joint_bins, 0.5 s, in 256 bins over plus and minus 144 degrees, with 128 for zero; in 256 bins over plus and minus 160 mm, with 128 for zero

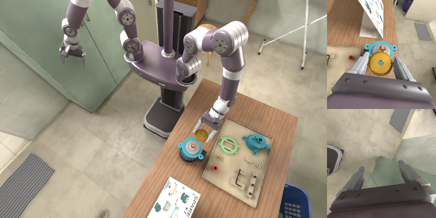R joints 43 -5 12 126 1 20 99, 320 -426 356, 32 -29 -90, 54 -72 43, 94. L joints 67 9 33 122 89 44 22, 320 413 250, 71 -11 -70, -16 -99 0, 69. Torso joints 745. Base. Camera 600 370 1004, -37 -24 -89, -49 87 -3

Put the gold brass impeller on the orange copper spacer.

128 128 128 128 128 128 128 255 128 128 128 128 128 128 128 160 128 128 129 128
